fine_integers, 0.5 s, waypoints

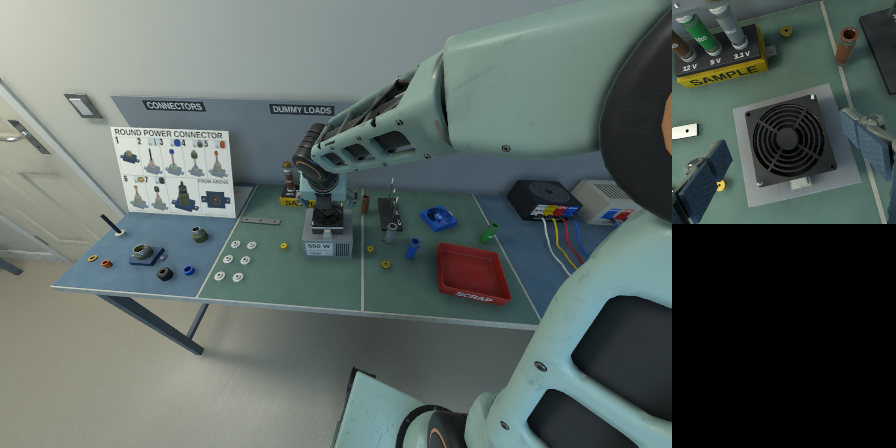R 427 371 174, 50 19 -84, 36 -93 0, 112. Camera -6 166 590, 64 27 -72, 38 -92 0
42704,37149,17402,-28731,-5329,-8336,11151

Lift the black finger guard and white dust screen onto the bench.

42673,37162,13152,-28665,-5325,-8451,10651
